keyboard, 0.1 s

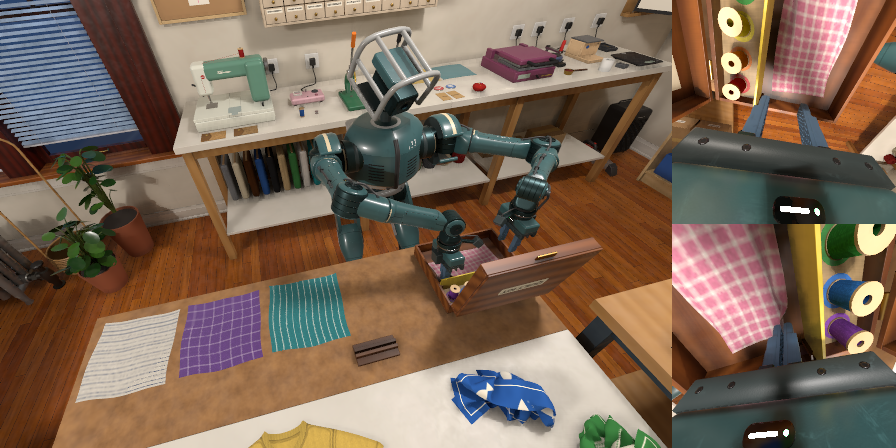R 297 836 604, 4 98 -17, 23 -18 -96, 2. L 486 746 662, 1 100 0, -24 0 97, 40. Base. Camera 864, -4 69 72, 100 6 0

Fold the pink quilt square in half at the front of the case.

R> f1 z16
